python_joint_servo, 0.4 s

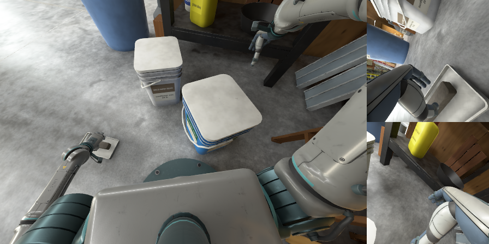R joints 158 12 -17 92 1 -31 11, 606 -394 448, 0 1 -100, 94 -33 0, 93, tips 15 -10 122, 21 103 119, 4 105 123, -13 105 119, -28 101 98. L joints 138 129 18 109 -136 -37 -4, 419 466 76, 16 40 -90, -94 35 -1, 48, tips 15 -16 122, 21 -79 123, 4 -79 123, -13 -80 120, -28 -81 107. Torso joints 161. Camera 114 -8 798, 47 -6 -88, -13 -99 0
right.servo_j([2.755, 0.209, -0.289, 1.600, 0.026, -0.544, 0.190])
right.gripper.move(0.093)
right.move_thumb(0.015, -0.010, 0.122)
right.move_index(0.021, 0.103, 0.119)
right.move_middle(0.004, 0.105, 0.123)
right.move_ring(-0.013, 0.105, 0.119)
right.move_little(-0.028, 0.101, 0.098)
left.servo_j([2.407, 2.243, 0.317, 1.903, -2.367, -0.638, -0.072])
left.gripper.move(0.048)
left.move_thumb(0.015, -0.016, 0.122)
left.move_index(0.021, -0.079, 0.123)
left.move_middle(0.004, -0.079, 0.123)
left.move_ring(-0.013, -0.080, 0.120)
left.move_little(-0.028, -0.081, 0.107)
torso.move(0.161)

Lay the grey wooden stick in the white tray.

right.servo_j([2.755, 0.208, -0.289, 1.599, 0.026, -0.545, 0.190])
left.servo_j([2.256, 2.205, 0.580, 2.076, -2.177, -0.811, -0.043])
left.gripper.move(0.062)
left.move_thumb(0.015, -0.009, 0.122)
left.move_index(0.021, -0.086, 0.123)
left.move_middle(0.004, -0.086, 0.123)
left.move_ring(-0.013, -0.087, 0.120)
left.move_little(-0.028, -0.087, 0.105)
